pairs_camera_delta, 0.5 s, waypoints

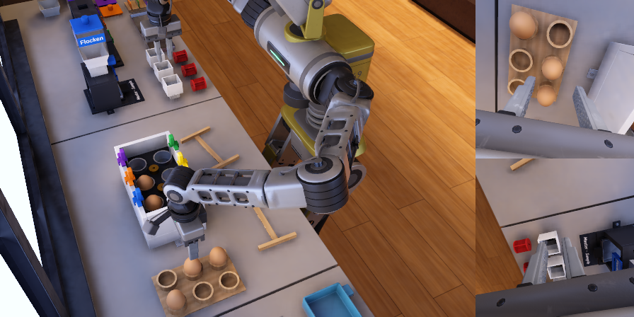R -226 -317 1504, 0 70 71, -91 29 -29, 22. L -115 198 1131, 0 70 72, -41 -66 63, 56. Base. Camera 1070, 0 -70 -71

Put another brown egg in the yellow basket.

R: position x=+0 y=+0 z=+0 | L: position x=+4 y=+54 z=+52 rotation rx=-0.1 ry=+0.4 rz=-0.4 | base forward=+0 left=+0 turn_left=+0.0
